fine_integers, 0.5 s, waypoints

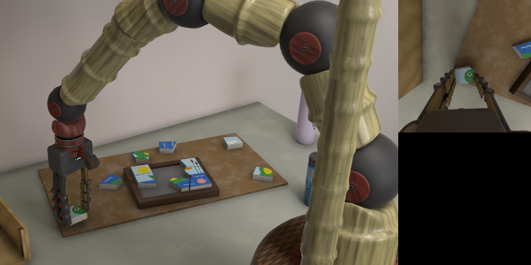R 648 190 56, 2 0 -100, 12 -99 0, 50. Camera -343 728 851, 64 -61 -47, -67 -74 4
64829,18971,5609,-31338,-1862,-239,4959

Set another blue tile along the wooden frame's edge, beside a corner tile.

65084,14137,8452,-31239,2932,-153,4384
